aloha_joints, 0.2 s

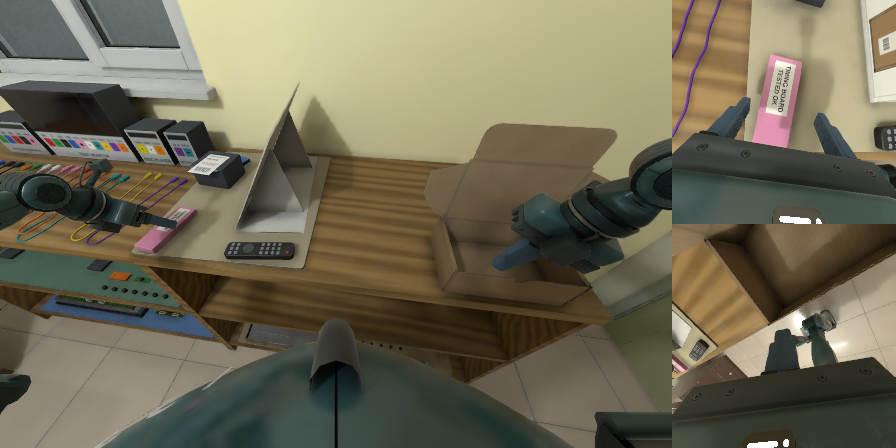R joints 94 89 -87 133 100 -78 74, 337 -287 942, 15 27 -95, -48 -82 -31, 0. L joints 56 81 -63 94 87 -50 -4, 517 459 867, 53 -14 -83, -26 -97 0, 90. Torso joints 332. Base. Head 0 45. Camera 110 0 1262, 71 0 -71, 0 -100 0
[0.980, 1.412, -1.107, 1.639, 1.513, -0.871, -0.070, 0.81, 1.647, 1.545, -1.516, 2.318, 1.749, -1.360, 1.298, 0.00, 0.332, 0.000, 0.000, 0.000, 0.001, 0.786]

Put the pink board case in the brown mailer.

[0.971, 1.369, -1.113, 1.586, 1.497, -0.856, -0.077, 0.81, 1.647, 1.545, -1.515, 2.318, 1.749, -1.360, 1.298, 0.00, 0.331, 0.000, 0.000, 0.000, 0.000, 0.786]
